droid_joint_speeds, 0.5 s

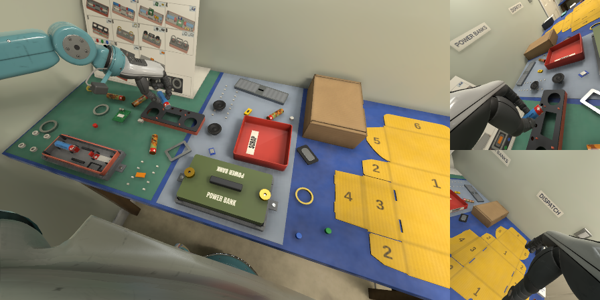R joints -7 75 76 125 95 -112 22, 314 -453 313, 0 0 -100, 100 0 0, 96, tips 15 -12 123, 21 106 124, 4 106 125. L joints 99 79 -99 109 97 -39 -15, 504 327 95, 9 -6 -99, -76 64 -11, 4, tips 15 -34 124, 15 -61 125, 7 -45 63. Torso joints 251. Base. Head 18 57. Camera 158 22 470, 52 17 -84, 31 -95 0

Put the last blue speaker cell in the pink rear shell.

[0.00, 0.00, 0.00, 0.00, 0.00, 0.00, 0.00, 0.00, 0.000, 0.000, 0.000, 0.000, 0.000, 0.000, 0.000, 0.000, 0.000, -0.10, 0.03, 0.14, -0.24, 0.71, -0.42, -1.19, 1.00, 0.000, 0.000, 0.000, 0.000, 0.000, 0.000, 0.000, 0.000, 0.000, 0.000, 0.000, 0.000, 0.000, 0.00, 0.00]
